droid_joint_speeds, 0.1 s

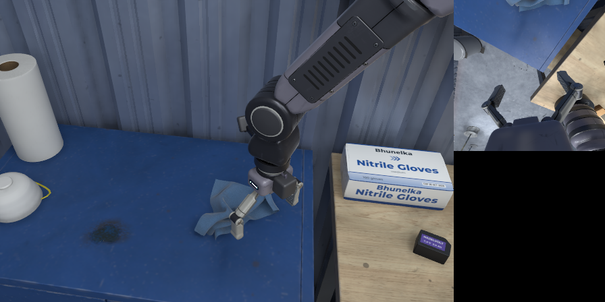R joints -24 34 113 0 33 24, 369 164 206, 0 0 -100, 0 -100 0, 92. Camera 99 439 680, 59 -45 -67, -59 -80 1

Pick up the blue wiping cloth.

[0.32, 0.47, -0.48, 0.01, 0.02, -0.41, 0.00]
